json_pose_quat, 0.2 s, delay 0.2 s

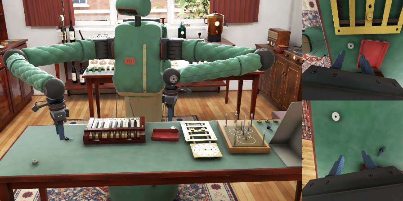R 847 -237 895, -1 1 -100, -84 -55 0, 54. L 568 230 874, 0 0 -100, 99 -12 0, 45. Base. Camera 2026 287 1490, -93 -10 -34, -10 99 -1
{"right": {"position": [0.847, -0.237, 0.895], "rotation": [0.002, -0.880, 0.476, 0.006], "gripper": 0.054}, "left": {"position": [0.568, 0.230, 0.874], "rotation": [0.002, 0.748, 0.664, 0.001], "gripper": 0.045}, "base": [0.000, 0.000, 0.000]}

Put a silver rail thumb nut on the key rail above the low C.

{"left": {"position": [0.560, 0.241, 0.869], "rotation": [0.002, 0.745, 0.668, 0.000]}}
